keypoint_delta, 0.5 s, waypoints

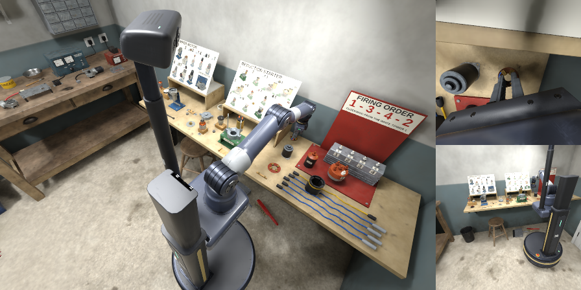R 492 882 917, -4 100 3, 31 -1 95, 15. Base. Camera 1771, 0 73 69, 100 0 0

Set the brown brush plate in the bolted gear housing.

R437390460487498490499501495 B500500500
